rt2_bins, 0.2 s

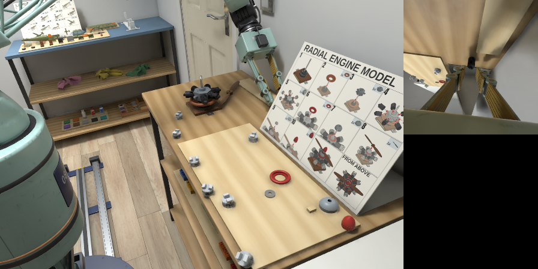R 849 84 867, -1 -70 -71, 100 -2 0, 36. Camera 292 -753 1353, 26 80 -53, 93 -36 -9

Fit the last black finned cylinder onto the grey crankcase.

0 129 122 116 128 128 128 204
